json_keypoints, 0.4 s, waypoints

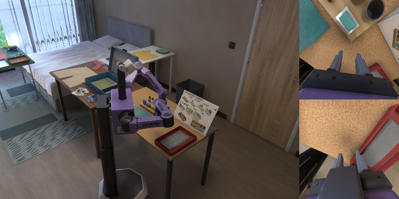R 360 41 957, 0 -1 -100, 95 -30 0, 40. L 424 235 956, 0 0 -100, 95 -31 0, 40. Base. Camera 20 -1618 2207, 13 85 -51, 99 -15 1
{"right": {"points": [360.6, 42.1, 1076.8, 331.5, 50.1, 956.8, 389.1, 31.8, 956.8]}, "left": {"points": [424.3, 234.9, 1076.2, 452.5, 225.8, 956.0, 395.0, 244.4, 956.3]}, "base": [0.0, 0.0, 0.000]}

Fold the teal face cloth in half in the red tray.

{"right": {"points": [359.8, 43.4, 1077.7, 330.8, 51.4, 957.6, 388.4, 33.1, 957.7]}, "left": {"points": [424.0, 234.9, 1076.3, 452.2, 225.7, 956.2, 394.8, 244.3, 956.4]}, "base": [0.0, 0.0, 0.250]}
